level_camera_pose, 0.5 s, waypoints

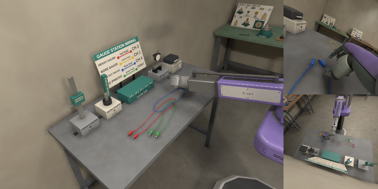R 260 823 1211, 5 92 39, 75 -29 59, 10, tips 15 30 122, 21 80 123, 6 31 92, -8 25 74, -19 28 73. Base. Camera 1720, -4 58 81, 100 6 0
R565706553505592539575471559010t500500500i500500500m500500500r500500500l500500500 B500500500

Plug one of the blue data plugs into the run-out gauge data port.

R562707551528587541589460524010t499501500r500500502l503500499
